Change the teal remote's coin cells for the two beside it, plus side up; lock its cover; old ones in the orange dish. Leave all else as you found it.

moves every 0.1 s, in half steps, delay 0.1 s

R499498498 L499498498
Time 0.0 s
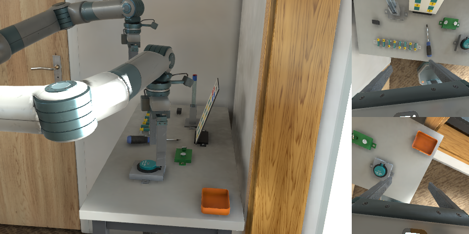C520 R491616494500600500519500402128e451559419 L460595627500600500519500402128e383540660

B502498494
B507494479
L499498496 B513489461
B517485449
B517484449
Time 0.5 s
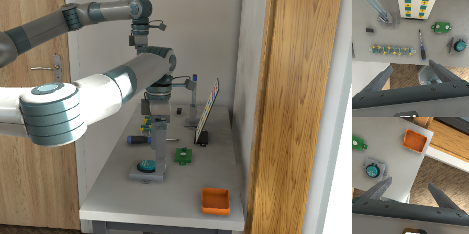C520 R493616479500600499511499401128e448559411 L472595614500600499511499401128e394540655

B514487459
R491494504 B507493477
hold
hold
hold
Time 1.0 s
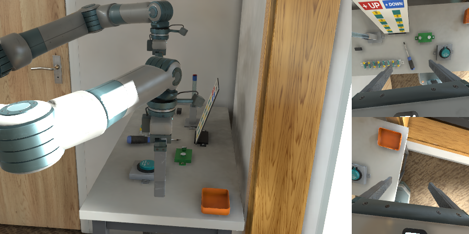C520 R495616458500600500502500400128e442559392 L487595594500600500502500400128e417540641

hold
hold
hold
hold
hold
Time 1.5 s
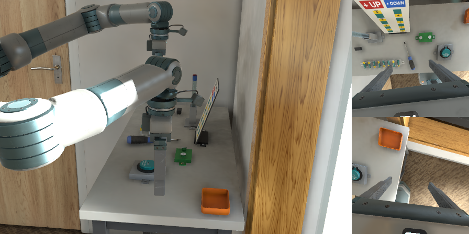C520 R495617458500600500502500400128e442559392 L487595595500600500502500400128e417540641

hold
hold
hold
hold
hold
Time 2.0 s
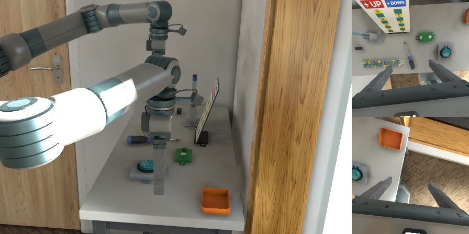C520 R495616459500600500502500400128e442559392 L487595595500600500502500400128e416540641

R493500519500502500460
R490502540500504500460
R485504575500508500463
R479508603500510500500
R475508622500512500500
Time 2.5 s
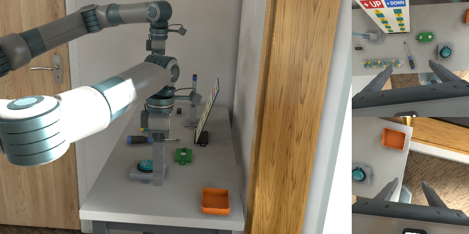C520 R494617465500600500499500400084e443559395 L487595595500600500502500400128e416540641

R473510633500514500500
R472510636502514499500
R472512636502514499500
R472512636502514499500
R472510636502514499500
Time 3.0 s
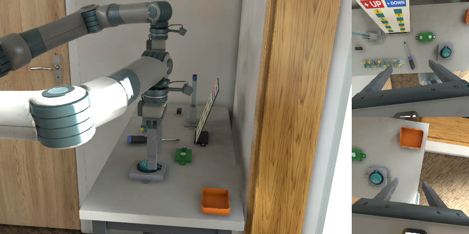C520 R489619491500600500490500400084e451559413 L487595595500600500502500400128e416540641

R472510636500514500500
R472510636502514499500e516498619
R472512636502514499500
R473514633502514499500
R475530622502514499500
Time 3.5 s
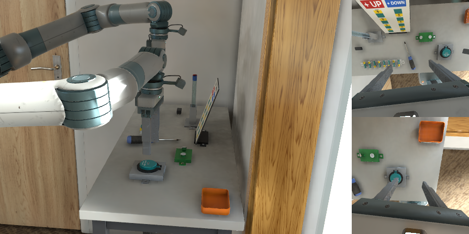C520 R485622518500600500480500402084e455559435 L487595595500600500502500400128e416540641

R477548604502512499500
R486560569
R491558537
R496540512
R497522502
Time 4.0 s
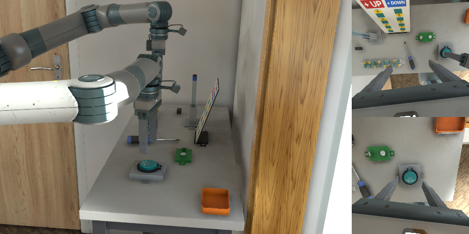C520 R482631534500600500474500403084e456564453 L487595595500600500502500400128e416540641

hold
R496502498500500500500
hold
hold
hold
hold
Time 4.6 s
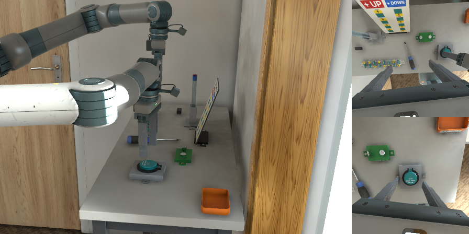C520 R482633534500600500474500403084e456566453 L487595595500600500502500400128e416540641

hold
R498496497
R497496495
hold
hold
R496496498
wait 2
R497518499500500500486
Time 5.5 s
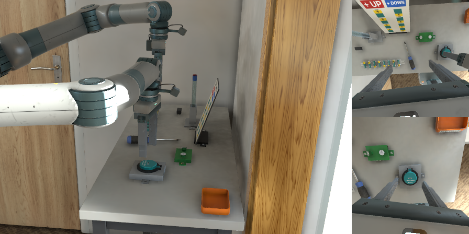C520 R482633534500600500474500403084e456565452 L487595595500600500502500400128e416540641

R497538499
R499556498
R498558497
R499554498
R496546498
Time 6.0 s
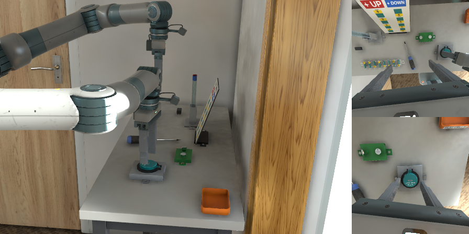C520 R482641534500600500474500403070e456569453 L487595595500600500502500400128e416540641

R498532497
hold
R499506498
hold
hold
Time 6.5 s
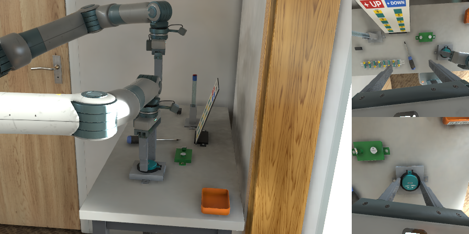C520 R482646534500600500474500403070e456573453 L487595595500600500502500400128e416540641

hold
R499498498500500500460
R498498497500500500460
R498498497500500500460
R496498498500500500490
R498498497500500500490
R499498498500500500490
hold
